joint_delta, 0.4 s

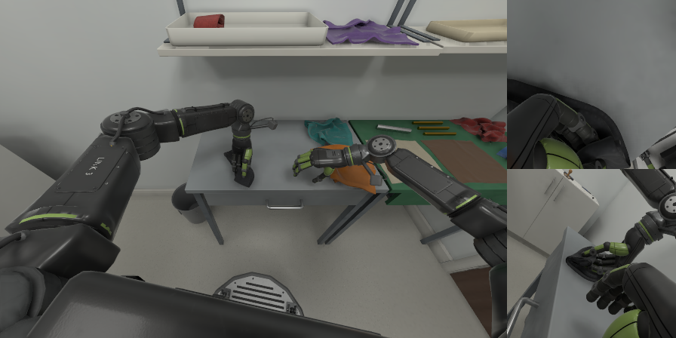R joints 61 46 -68 86 124 -59 -70, 484 -104 831, 0 37 -93, 0 93 37, 62, tips 15 8 124, 21 85 126, 4 85 125, -13 86 121, -28 88 109. L joints 85 23 -97 67 99 -88 47, 478 114 802, -76 -4 -64, -64 -4 77, 5, tips 15 -38 124, 21 -58 125, 4 -58 125, -13 -54 122, -28 -55 109. Torso joints 334. Base. Head 10 50. Camera 99 13 1298, 63 11 -77, 17 -98 0

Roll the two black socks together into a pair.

R500500500500500500500501t500500500i500500500m500500500r500500500l500500500 L514541494602431563565503t500504501i500498500m500498500r500493500l500494500 B500500500
